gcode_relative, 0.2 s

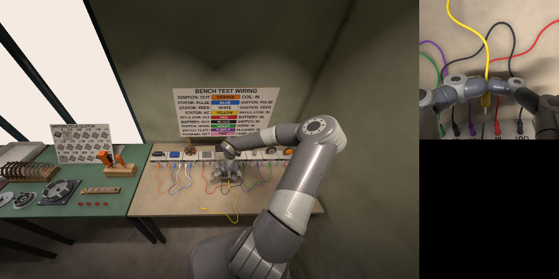R 505 -99 84, -7 -3 -100, 37 93 -5, 0, tips 0 -15 158, 30 104 172, 0 6 160, -30 106 171. Base. Camera 21 138 907, 71 -17 -68, -23 -97 0

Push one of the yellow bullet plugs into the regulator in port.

G91 G1 X28.9 Y36.8 Z-12.1 A-0.5 B0.5 C5.1 S0.2
M100 (thumb) 0.0 1.0 0.0
M100 (index) 0.0 -2.1 1.4
M100 (middle) 0.0 -1.0 -1.0
M100 (ring) 0.0 -1.1 0.1
